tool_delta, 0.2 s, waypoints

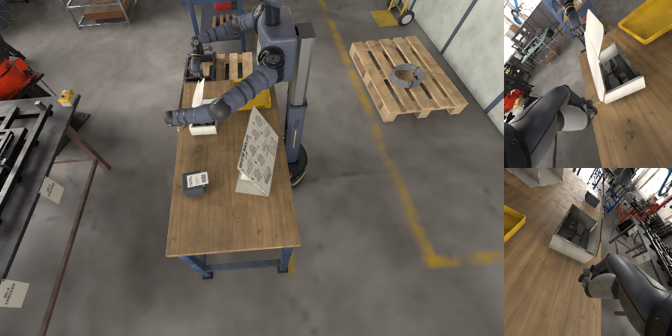R -423 1143 1448, 0 100 0, -18 0 -98, 0, tips 35 65 102, 20 42 63, 5 40 64, -10 38 59, -22 38 55. L -452 1093 957, 0 100 0, 20 0 -98, 0, tips 34 -65 102, 20 -42 63, 5 -41 64, -10 -37 59, -22 -38 54. Base. Camera 1280, -5 85 52, 100 6 0

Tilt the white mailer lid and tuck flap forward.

R500500500t500501500r500500500l501500500 L521533531500500498500t499500500i500500500m500500500r500500500l500501501
